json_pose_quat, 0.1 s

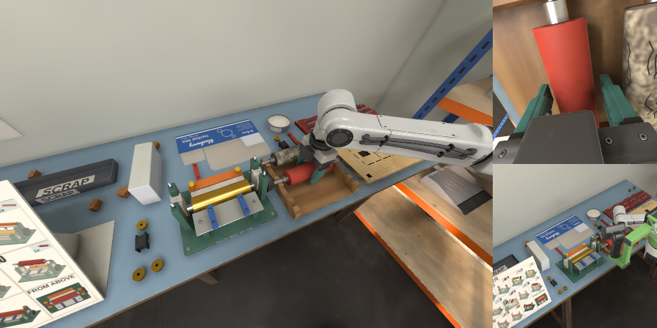R 729 -166 42, 0 0 -100, 100 -4 0, 66. Base. Head -25 50. Camera 512 162 474, 58 -27 -76, -43 -91 0
{"arm": {"position": [0.729, -0.166, 0.042], "rotation": [0.001, 0.723, 0.691, 0.001], "gripper": 0.066}, "base": [0.000, 0.000, 0.000], "head": [-0.439, 0.870]}

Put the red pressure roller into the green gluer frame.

{"arm": {"rotation": [0.000, 0.723, 0.691, 0.000], "gripper": 0.026}}
